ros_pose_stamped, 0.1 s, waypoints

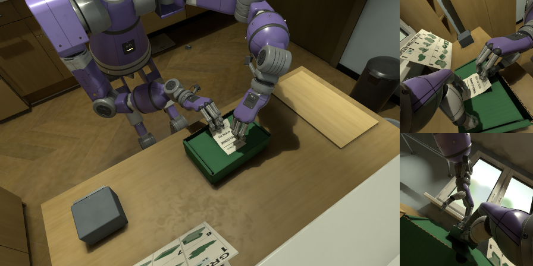R 520 84 104, 82 9 -56, 56 6 83, 0, tips 16 43 124, 21 53 125, 4 54 125, -12 47 121. L 586 140 122, -3 13 -99, -18 98 13, 67, tips 15 -6 124, 21 -88 125, 4 -88 126, -12 -88 122. Base. Camera 927 -206 722, -54 28 -79, 57 82 -9
right_pose: {position: {x: 0.5196, y: 0.0844, z: 0.1039}, orientation: {x: 0.588, y: 0.658, z: 0.350, w: 0.313}}
right_gripper: {position: 0.0000}
right_thumb: {thumb_x: 0.0158, thumb_y: 0.0429, thumb_z: 0.1243}
right_index: {index_x: 0.0214, index_y: 0.0532, index_z: 0.1253}
right_middle: {middle_x: 0.0038, middle_y: 0.0537, middle_z: 0.1248}
right_ring: {ring_x: -0.0121, ring_y: 0.0470, ring_z: 0.1210}
left_pose: {position: {x: 0.5860, y: 0.1405, z: 0.1219}, orientation: {x: 0.091, y: -0.994, z: -0.064, w: 0.007}}
left_gripper: {position: 0.0673}
left_thumb: {thumb_x: 0.0150, thumb_y: -0.0056, thumb_z: 0.1242}
left_index: {index_x: 0.0211, index_y: -0.0877, index_z: 0.1253}
left_middle: {middle_x: 0.0036, middle_y: -0.0882, middle_z: 0.1256}
left_ring: {ring_x: -0.0122, ring_y: -0.0884, ring_z: 0.1215}
base: {forward: 0.0000, left: 0.0000, turn_left: 0.000}

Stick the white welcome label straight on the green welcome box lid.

right_pose: {position: {x: 0.5194, y: 0.0848, z: 0.1040}, orientation: {x: 0.587, y: 0.656, z: 0.355, w: 0.315}}
right_thumb: {thumb_x: 0.0184, thumb_y: 0.0571, thumb_z: 0.1191}
right_index: {index_x: 0.0202, index_y: 0.0419, index_z: 0.1205}
right_middle: {middle_x: 0.0048, middle_y: 0.0486, middle_z: 0.1222}
right_ring: {ring_x: -0.0121, ring_y: 0.0469, ring_z: 0.1210}
left_pose: {position: {x: 0.5866, y: 0.1268, z: 0.1125}, orientation: {x: 0.088, y: -0.994, z: -0.063, w: 0.005}}
left_gripper: {position: 0.0669}
left_thumb: {thumb_x: 0.0147, thumb_y: -0.0058, thumb_z: 0.1238}
left_index: {index_x: 0.0215, index_y: -0.0873, index_z: 0.1250}
left_middle: {middle_x: 0.0037, middle_y: -0.0876, middle_z: 0.1248}
left_ring: {ring_x: -0.0123, ring_y: -0.0891, ring_z: 0.1216}
base: {forward: 0.0003, left: 0.0001, turn_left: 0.000}
